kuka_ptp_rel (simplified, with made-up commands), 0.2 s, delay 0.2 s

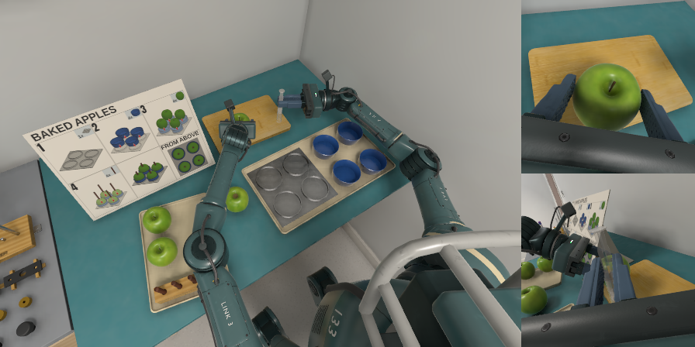R joints 70 45 -59 60 -27 51 -80, 670 -221 187, 49 87 0, 87 -49 -1, 12. L joints 90 -3 -90 42 -108 37 21, 730 -95 104, 69 -44 -57, -54 -84 0, 77. Torso joints 250. Base. Camera 195 177 774, 42 -29 -86, -54 -84 2

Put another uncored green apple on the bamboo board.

R: PTP_REL {A1 1.55, A2 -4.86, A3 -0.77, A4 -3.45, A5 -1.34, A6 -1.50, A7 0.19}
R: GRIP(0.0)
L: PTP_REL {A1 -0.71, A2 -0.26, A3 -0.22, A4 -0.52, A5 -0.29, A6 -0.71, A7 -0.05}
L: GRIP(67.0)
